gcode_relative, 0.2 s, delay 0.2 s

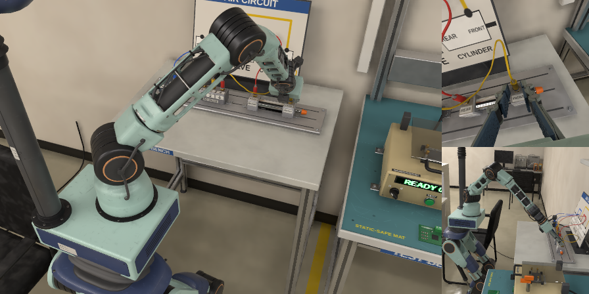R 692 -225 91, 69 4 -72, 6 -100 0, 27. Camera -519 -489 911, 70 30 -65, 39 -92 -1

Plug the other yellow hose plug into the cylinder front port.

G91 G1 X-24.8 Y-2.2 Z33.3 A-0.5 B6.4 C0.2 S59.9
